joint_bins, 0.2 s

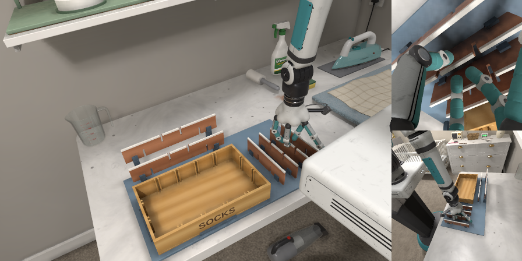R joints 13 41 127 1 12 -97, 434 -83 86, 0 0 -100, 11 99 0, 24, tips 0 -20 147, 112 -36 130, 12 16 147, -12 16 147, -112 -36 130. Torso joints 798. Camera -40 501 712, 71 -36 -61, -53 -84 -13

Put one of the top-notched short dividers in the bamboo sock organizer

127 138 124 119 122 138 40 128 128 128 128 128 128 128 128 128 128 128 128 128 128 128 128
